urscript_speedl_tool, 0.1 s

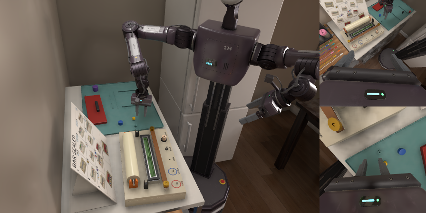R -53 849 1141, 0 100 0, -99 0 12, 34. L 369 542 767, -59 74 33, 49 0 87, 110. Base. Camera 1830, 4 57 82, 100 -6 0

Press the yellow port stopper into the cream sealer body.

speedl(in_tool([-0.136, 0.133, 0.074, 0.00, 0.00, 0.00]), a=5) # right
rq_move(176) # right
speedl(in_tool([0.003, 0.000, 0.002, 0.00, 0.00, 0.00]), a=5) # left
rq_move(0) # left
set_base([0.000, 0.000, 0.00])
